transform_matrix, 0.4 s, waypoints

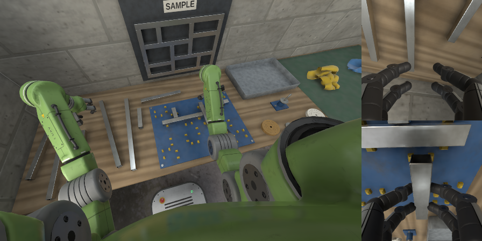R 543 -355 63, 1 -38 -92, 100 1 0, 19, tips 18 -17 146, 18 18 146, -18 17 146, -18 -18 146. L 589 333 165, 44 13 -89, -28 96 0, 35, tips 18 25 146, 18 -25 146, -18 -25 146, -18 25 146. Base. Camera 127 -17 687, 49 -13 -86, -25 -97 1
right matrix: -0.009 1.000 0.006 0.543 0.923 0.011 -0.384 -0.355 -0.384 0.002 -0.923 0.063; gripper: 0.019; thumb: 0.018 -0.017 0.146; index: 0.018 0.018 0.146; middle: -0.018 0.017 0.146; ring: -0.018 -0.018 0.146
left matrix: -0.857 -0.277 0.435 0.589 -0.246 0.961 0.128 0.333 -0.454 0.003 -0.891 0.165; gripper: 0.035; thumb: 0.018 0.025 0.146; index: 0.018 -0.025 0.146; middle: -0.018 -0.025 0.146; ring: -0.018 0.025 0.146
base: 0.000 0.000 0.000

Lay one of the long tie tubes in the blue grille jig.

right matrix: -0.009 1.000 0.006 0.543 0.923 0.011 -0.385 -0.355 -0.385 0.002 -0.923 0.041; gripper: 0.005; thumb: 0.018 0.000 0.138; index: 0.018 -0.007 0.134; middle: -0.018 -0.008 0.134; ring: -0.018 0.006 0.135
left matrix: -0.857 -0.277 0.435 0.589 -0.246 0.961 0.127 0.333 -0.453 0.002 -0.891 0.165
